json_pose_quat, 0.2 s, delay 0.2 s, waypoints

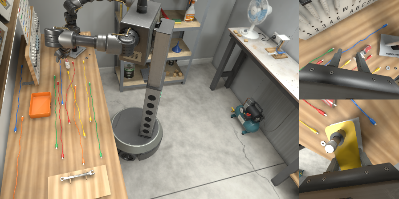R 623 -158 968, 0 0 -100, 99 -17 0, 51. L 600 118 973, 45 -12 -88, -26 -97 1, 43. Base. Camera -222 1304 2050, 7 -68 -73, -97 -22 12
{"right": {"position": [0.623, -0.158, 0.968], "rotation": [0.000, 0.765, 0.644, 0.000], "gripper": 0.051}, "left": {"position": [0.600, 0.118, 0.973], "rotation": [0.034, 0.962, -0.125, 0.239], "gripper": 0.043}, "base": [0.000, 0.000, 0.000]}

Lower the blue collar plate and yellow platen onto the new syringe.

{"right": {"position": [0.623, -0.159, 0.969], "rotation": [0.000, 0.762, 0.648, 0.003], "gripper": 0.066}, "left": {"rotation": [0.038, 0.962, -0.120, 0.241]}}
